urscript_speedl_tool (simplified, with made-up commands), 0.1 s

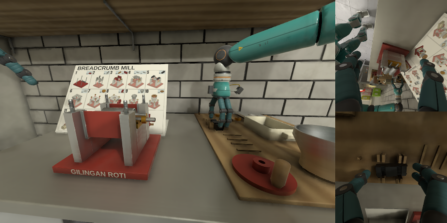R 201 140 436, -1 100 -1, 2 -1 -100, 94, tips 0 -56 146, 12 55 147, -12 55 147. L -331 -11 220, 41 91 9, -22 0 98, 126, tips 0 75 146, 12 -74 147, -12 -74 147. Base. Head -20 14. Camera 185, 0 24 97, 100 0 0

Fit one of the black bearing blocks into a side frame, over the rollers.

right: speedl(in_tool([0.001, -0.002, 0.047, 0.00, 0.00, 0.00]), a=5)
right: rq_move(65)
right: set_thumb([0.000, 0.000, 0.000])
right: set_index([0.000, 0.000, 0.000])
right: set_middle([0.000, 0.000, 0.000])
left: speedl(in_tool([0.000, 0.000, 0.000, 0.00, 0.00, 0.00]), a=5)
left: rq_move(1)
left: set_thumb([0.000, 0.000, 0.000])
left: set_index([0.000, 0.000, 0.000])
left: set_middle([0.000, 0.000, 0.000])
set_base([0.000, 0.000, 0.00])
set_head([0.00, 0.00])
